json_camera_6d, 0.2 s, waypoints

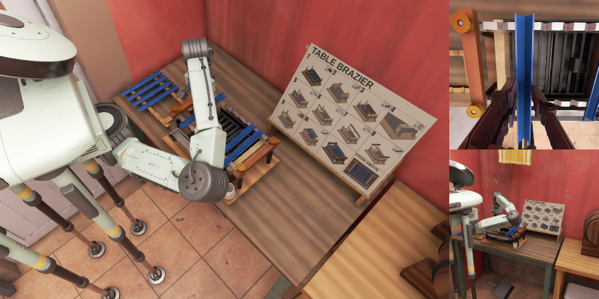R -71 -142 1064, 3 50 86, 69 62 -38, 21. Base. Camera 1022, 0 -54 -84
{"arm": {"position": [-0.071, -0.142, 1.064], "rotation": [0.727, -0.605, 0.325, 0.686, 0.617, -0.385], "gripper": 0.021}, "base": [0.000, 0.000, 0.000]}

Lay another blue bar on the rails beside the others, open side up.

{"arm": {"position": [-0.031, -0.108, 1.047], "rotation": [0.726, -0.615, 0.309, 0.686, 0.614, -0.390], "gripper": 0.016}, "base": [0.000, 0.000, 0.000]}
